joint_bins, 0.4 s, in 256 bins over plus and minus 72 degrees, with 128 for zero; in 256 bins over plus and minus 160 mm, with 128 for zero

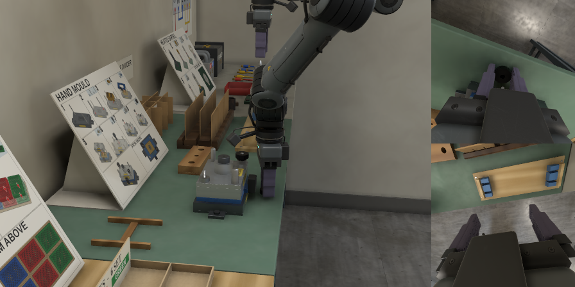R joints -30 7 -12 133 1 -103 12, 250 -200 284, 0 0 -100, 0 -100 0, 94. L joints 4 41 -66 86 -29 -46 -79, 199 227 16, 0 0 -100, -16 99 0, 31. Torso joints 727. Base. Camera 148 1473 536, 13 -94 -31, -99 -14 1

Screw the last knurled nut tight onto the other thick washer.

128 128 128 128 128 128 128 255 124 133 136 141 120 122 143 0 128 128 128 128
